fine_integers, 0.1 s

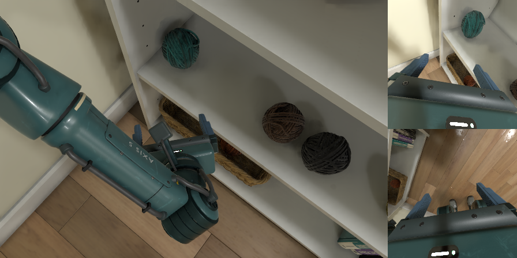R 487 16 639, 0 0 -100, 0 -100 0, 110. L 269 565 463, -7 81 -59, 100 8 -1, 109. Camera 277 357 1020, 6 34 -94, 99 -12 2
48657,1648,63910,-31415,1,-2,11000,26938,56482,46305,-15827,-16972,-7931,10881

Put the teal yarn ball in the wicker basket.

48657,1660,63901,-31415,-1,-2,11000,29180,60590,48244,-14364,-17841,-7277,10881
